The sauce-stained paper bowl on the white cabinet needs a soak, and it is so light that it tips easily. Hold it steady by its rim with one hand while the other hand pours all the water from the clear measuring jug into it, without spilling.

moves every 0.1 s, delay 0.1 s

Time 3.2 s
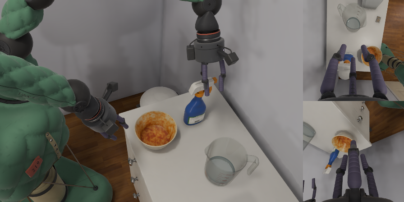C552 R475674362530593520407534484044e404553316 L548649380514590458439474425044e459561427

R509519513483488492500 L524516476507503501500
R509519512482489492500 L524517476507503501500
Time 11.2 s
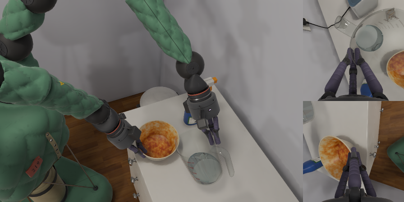C552 R494707358554583487438529427007e420585334 L548673351536579450409519464007e467570414

L487500508493505491500
L486500508492505491500
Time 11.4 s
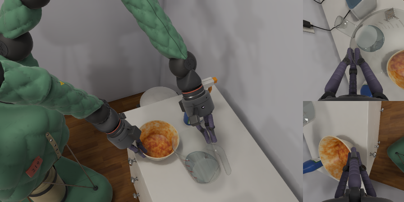C552 R494707358554583487438529427007e420585334 L546673352539575446409522465007e465570417

L484502509491506489500
L484502509491505489500
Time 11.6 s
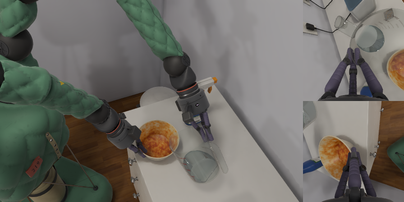C552 R494707358554583487438529427007e420585334 L544674354541569441409526467007e461572419

L485503510491504489500
L487503509492502491500
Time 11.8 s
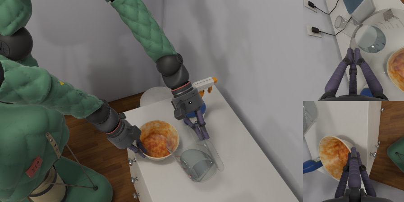C552 R494707358554583487438529427007e420586334 L541675356544563436410531468007e457575421

L490502507494501493500
L494500504496500496500
